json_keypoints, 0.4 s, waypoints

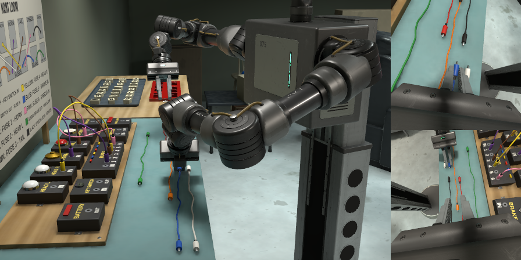R 349 -342 181, 17 61 -77, 96 -27 0, 23. L 401 -90 17, -23 -59 -77, -93 36 0, 12. Base. Camera 883 1103 536, -39 -87 -30, -91 41 -1
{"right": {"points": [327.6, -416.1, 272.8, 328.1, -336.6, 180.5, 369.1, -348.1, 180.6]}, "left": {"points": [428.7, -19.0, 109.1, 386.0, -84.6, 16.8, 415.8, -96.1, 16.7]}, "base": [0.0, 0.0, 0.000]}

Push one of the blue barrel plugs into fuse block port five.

{"right": {"points": [327.8, -416.2, 272.9, 328.3, -336.7, 180.4, 369.3, -348.2, 180.6]}, "left": {"points": [428.2, -19.0, 131.2, 393.0, -87.3, 38.4, 411.3, -95.4, 39.7]}, "base": [0.0, 0.0, 0.001]}
